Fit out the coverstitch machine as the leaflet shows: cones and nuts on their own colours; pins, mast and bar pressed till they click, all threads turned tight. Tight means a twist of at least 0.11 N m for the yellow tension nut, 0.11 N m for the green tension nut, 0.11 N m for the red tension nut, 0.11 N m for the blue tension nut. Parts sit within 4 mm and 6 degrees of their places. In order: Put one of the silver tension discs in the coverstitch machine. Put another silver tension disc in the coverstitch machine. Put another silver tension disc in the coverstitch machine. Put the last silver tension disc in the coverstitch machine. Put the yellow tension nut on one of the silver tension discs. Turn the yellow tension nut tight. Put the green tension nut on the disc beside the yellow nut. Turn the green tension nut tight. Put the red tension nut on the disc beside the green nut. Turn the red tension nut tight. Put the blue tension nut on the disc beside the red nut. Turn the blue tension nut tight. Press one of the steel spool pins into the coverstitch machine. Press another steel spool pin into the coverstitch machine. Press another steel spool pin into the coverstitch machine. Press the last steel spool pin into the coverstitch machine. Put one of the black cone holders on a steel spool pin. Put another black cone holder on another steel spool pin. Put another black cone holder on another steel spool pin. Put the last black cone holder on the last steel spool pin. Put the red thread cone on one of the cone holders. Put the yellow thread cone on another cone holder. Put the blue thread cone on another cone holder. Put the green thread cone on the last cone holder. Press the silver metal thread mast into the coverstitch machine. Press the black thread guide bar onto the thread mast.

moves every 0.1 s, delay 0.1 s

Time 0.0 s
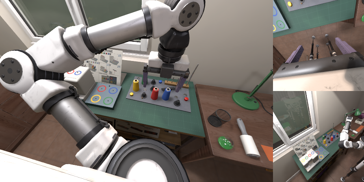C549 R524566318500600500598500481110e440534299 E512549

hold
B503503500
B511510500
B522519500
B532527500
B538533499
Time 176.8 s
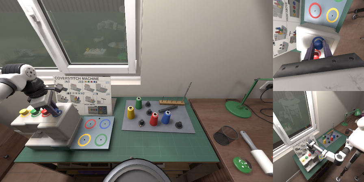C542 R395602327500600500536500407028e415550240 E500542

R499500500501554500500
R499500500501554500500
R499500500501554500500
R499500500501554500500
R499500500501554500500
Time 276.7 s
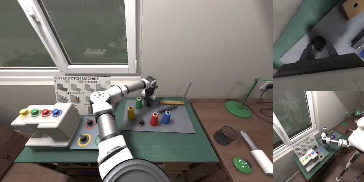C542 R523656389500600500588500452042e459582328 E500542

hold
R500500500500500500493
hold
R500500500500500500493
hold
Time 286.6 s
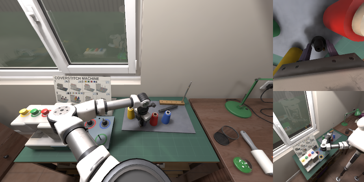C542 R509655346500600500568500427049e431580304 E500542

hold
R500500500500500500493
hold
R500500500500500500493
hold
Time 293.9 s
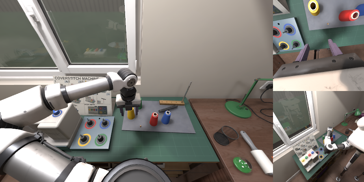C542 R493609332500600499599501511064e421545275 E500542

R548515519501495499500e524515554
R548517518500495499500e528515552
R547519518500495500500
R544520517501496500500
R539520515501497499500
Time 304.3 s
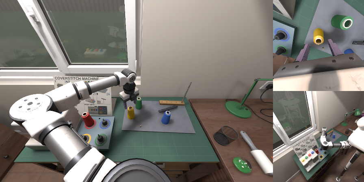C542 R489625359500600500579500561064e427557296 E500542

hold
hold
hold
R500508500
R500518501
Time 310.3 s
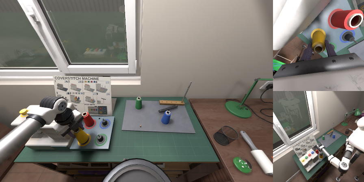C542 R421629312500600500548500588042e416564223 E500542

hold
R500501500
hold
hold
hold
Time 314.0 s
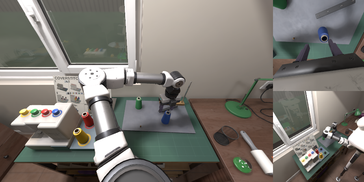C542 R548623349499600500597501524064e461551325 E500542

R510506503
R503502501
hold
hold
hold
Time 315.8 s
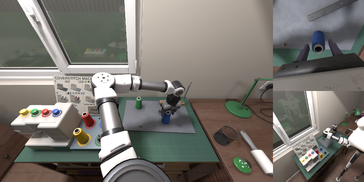C542 R552638351500600500597500523064e467559330 E500542

R500500500500500500494
hold
R500500500500500500494
hold
R500500500500500500494
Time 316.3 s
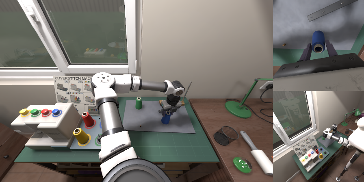C542 R552638351500600500597500523046e467559330 E500542

hold
R500500500500500500494
hold
R500500500500500500494
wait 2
R499489500
R496478499
R485472499500501500500
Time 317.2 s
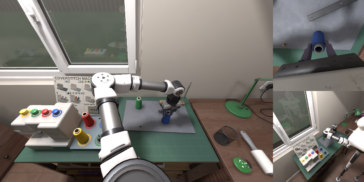C542 R552636351500600500597500523042e467559330 E500542

R473471498500502500500
R462473497500503500500
R455477496500503500500
R452481495500503500500
R451483495500504501500
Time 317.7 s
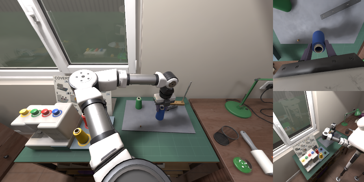C542 R537622349501600500598499519042e452551320 E500542

R450484495500505501500e465491465
R450486496500505500500e465494462
R449487496499505500500
R449488495499505500500
R449489496500505500500
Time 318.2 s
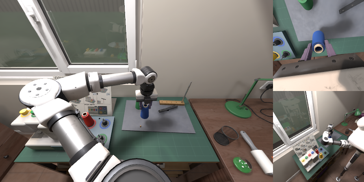C542 R510614346500600500599500511042e433548300 E500542

R449490495500505501500
R449491495500505501500
R449492495500505500500
R448493496500505500500
R448494496500505500500
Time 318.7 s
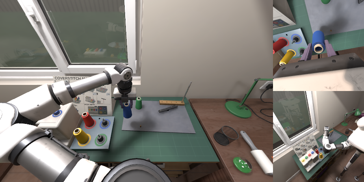C542 R483609343500600500600500501042e420551278 E500542

R448496496500504501500
R449497495500504501500e492503467
R452499495500503500500
R456502496500502500500
R467506498500502500500
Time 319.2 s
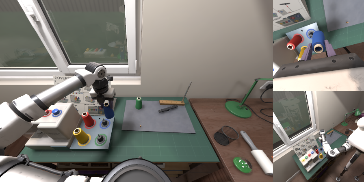C542 R456607340500600500600500493042e415554260 E500542

R480509498
R491506499
R497502500500500501500
hold
hold
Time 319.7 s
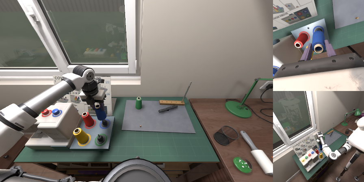C542 R446610339500600500600500492042e414557255 E500542

R501504500
R501510500
R500520500
R500529500
R500533500
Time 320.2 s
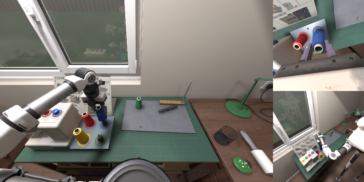C542 R446614339500600500600500492042e413559256 E500542

R500532500
R500523500
R500513500
R500506500
R500503500500500500516
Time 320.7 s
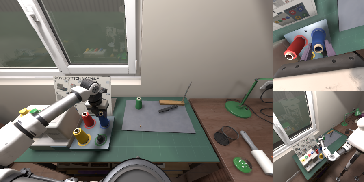C542 R446628339500600500600500492042e412566256 E500542

hold
hold
hold
hold
hold
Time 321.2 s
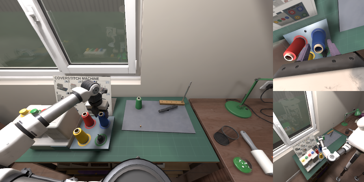C542 R446629339500600500600500491058e412566256 E500542

R500489500
R500478500
R502470502
R506468504
R517471512
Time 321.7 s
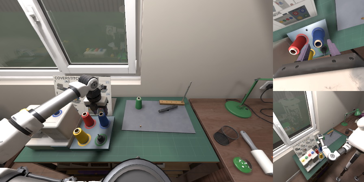C542 R447619340500600500600500492058e413562256 E500542

R527476520500500500506
R535483526
R539489528
R542495529
R542498530
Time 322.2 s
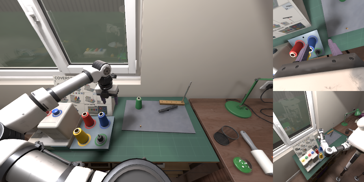C542 R463609352500600500600500492064e417555272 E500542

R542501530
R541504530
R541507530
R541509530
R541513529
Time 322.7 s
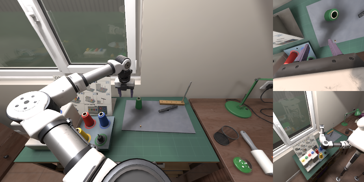C542 R484611368500600500600500492064e428555296 E500542

R539516528
R534521525
R528523520
R518523513
R509519507
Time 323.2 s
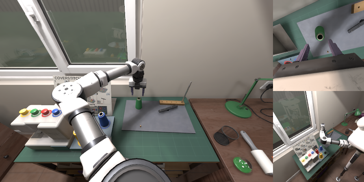C542 R502621381500600500600500491064e442559314 E500542

R503511502
hold
hold
hold
R500508500
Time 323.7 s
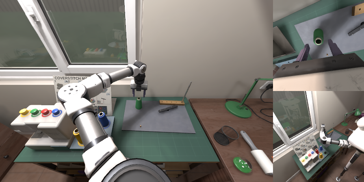C542 R503625382500600500600500492064e443562316 E500542

R500518499
R500525499
R500526500
R500520500
R500512500
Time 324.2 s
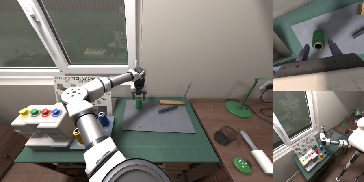C542 R503636382500600500600500491064e443567316 E500542

hold
hold
R500500500500500500494
hold
hold
R500500500500500500494
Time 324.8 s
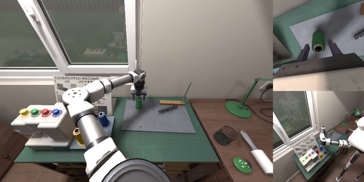C542 R503638382500600500600500491058e443568317 E500542

hold
R500500500500500500494
hold
R500500500500500500494
hold
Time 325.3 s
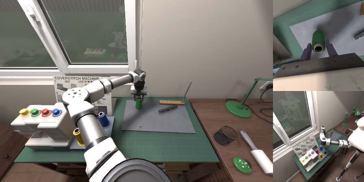C542 R503638382500600500600500491046e443568317 E500542

R500500500500500500494
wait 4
R499488499
R497475496
R490468485
R482468473
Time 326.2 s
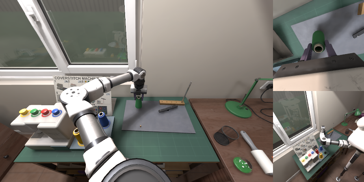C542 R503633381500600500600500491042e442566316 E500542

R477472462
R477477455
R477482451
R478484449
R478485449
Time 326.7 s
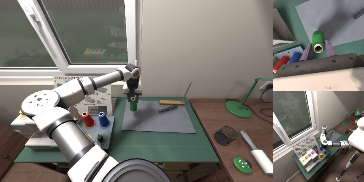C542 R493619361500600501600500491042e429557298 E500542

R477486449
R473487451
R469488453
R463488458
R458488464
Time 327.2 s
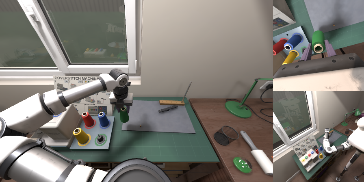C542 R480612335500600501600500492042e417554271 E500542

R452489472
R449491478e496505445
R451495478e500506450
R456500477e502509454
R469505480
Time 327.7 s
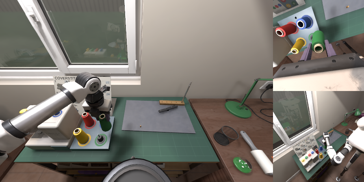C542 R456607319500600500600500491042e414557240 E500542

R482508485
R492507492
hold
hold
hold
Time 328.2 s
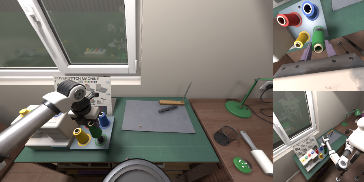C542 R446610313500600500600500492042e415561229 E500542

R500504500
R500510500
R501520500
R501529501
R500533500
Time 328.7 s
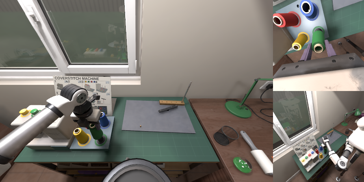C542 R447616313500600500600500492042e414563229 E500542

R500532500
R500523500
R500513500
R500506500
R500503500500500500516
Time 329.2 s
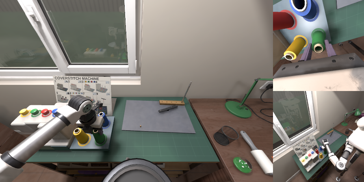C542 R446629313500600500600500492042e414570229 E500542

hold
hold
hold
hold
hold
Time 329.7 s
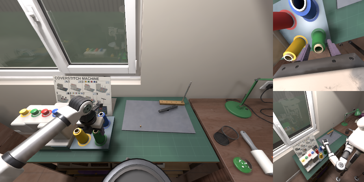C542 R446629313500600500600500492058e414570229 E500542

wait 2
R500487500
R501474500
R504462502
R510456505
R521457511500499500500
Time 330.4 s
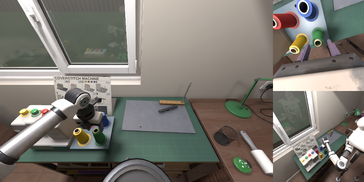C542 R448617313500600500600500492058e414565230 E500542

R533463516500498500494
R541470521500497500500
R545476524499496499500
R548482525500496499500e508474551
R549485525500496500494
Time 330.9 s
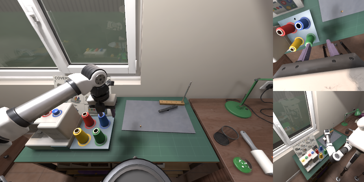C542 R467600324500600500600500497052e414552249 E500542

R549488525500495500500
R550490526500495499494
R550491526501495499500e520497557
R550492526500494500493e523498556
R549493526500494500500e527503556
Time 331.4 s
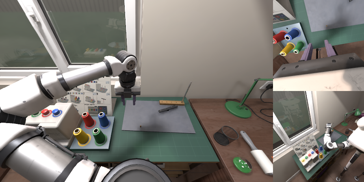C542 R493594338500600500600500506035e423542278 E500542

R550493526500494500500e530505554
R550494526501494499500
R550495526501493500500
R550495526501493500500
R550495526500494500500e543501539
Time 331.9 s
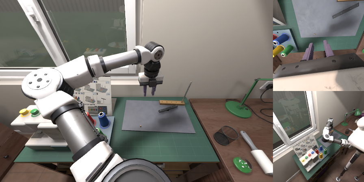C542 R519591352500600500598501518034e440541305 E500542

R550497526500494499500e544510539
R550498526500494499500e546507534
R550497526501494500500e548501527
R550497526501494500500
R550498527501494500500
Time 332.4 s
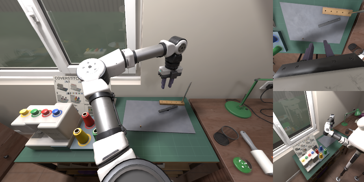C542 R546589367500600499596500529034e465542324 E500542

R550499527501494500500
R550500527501495500500
R550501527501496500500
R550502527501496499500
R549503527501496499500
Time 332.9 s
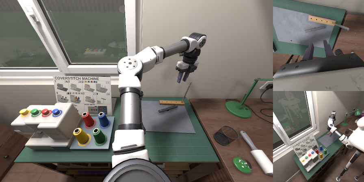C542 R572588381499600499593501538034e495544333 E500542

R547506526501497500500e567508495
R542509523501498500500e567510491
R531512517
R519513512501499500500
R507508507
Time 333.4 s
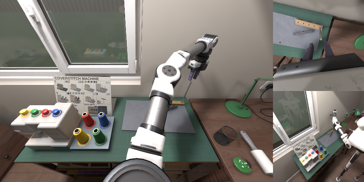C542 R593593392500600499591501542034e529550331 E500542

R502503503
R499500501501500499500
hold
hold
R501504502
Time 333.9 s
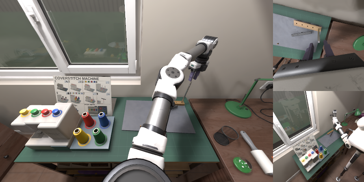C542 R594594393500600500590500543034e532551330 E500542

R501509503
R500517502
R500523501
R500527501
R499528501
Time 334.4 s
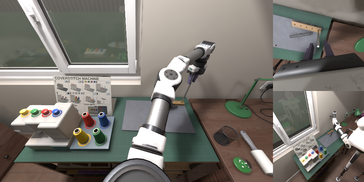C542 R595602394500600500590500543034e531554331 E500542

R499528500
R500527499
R500519500
R500512500
hold
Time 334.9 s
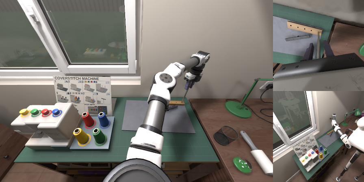C542 R594615394500600500590500543034e528560333 E500542

R500501500
hold
R501500500500500500466
hold
hold
hold
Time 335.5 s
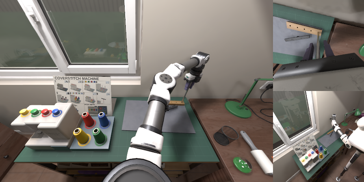C542 R595615394500600500590500543034e528561334 E500542

hold
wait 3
R500500500
hold
hold
R500488500
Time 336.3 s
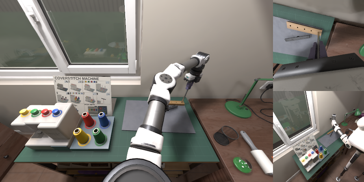C542 R595615394500600500590500543009e528561334 E500542

R499477500
R492473498500499500500
R482478495500498500500
R467481493500497500500
R456483490500496500500
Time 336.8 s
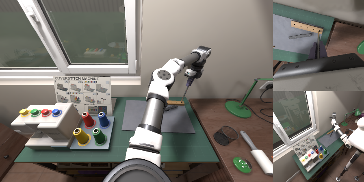C542 R591606393500600500590500544009e524556334 E500542

R449485487500494500500
R446487486499492500500
R445488486499491500500e442483493
R445489486499491500500e445483489
R445490486499490501500
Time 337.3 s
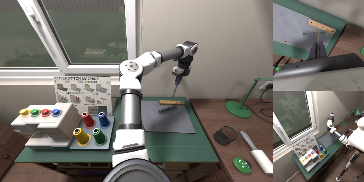C542 R565598386500600501584499554009e492547334 E500542

R445491487499488501500
R445492487499487500500e450497482
R444492486499487500500e449505481
R444493486499486500500
R445493486500486500500
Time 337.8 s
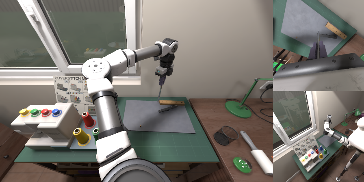C542 R536594378500600500571500571009e465543324 E500542

R445494486500486500500
R444494486499486500500
R444495487499485501500
R445496487500485501500
R445496486500486500500
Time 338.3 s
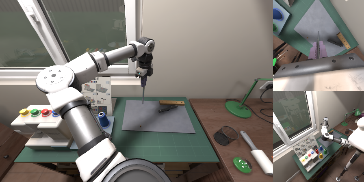C542 R507591370500600500550500587009e443541308 E500542

R445497486499486500500
R445498487499486500500
R445499487500487500500
R445500486500488500500
R445501486500488500500
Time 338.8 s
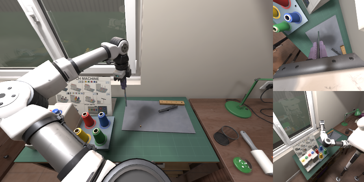C542 R478589362500600500526500597009e428541288 E500542

R445503486500489501500
R445504486500490501500
R446507487499491500500e489503469
R447510487499492500500e490506472
R451516488500493500500e490511475
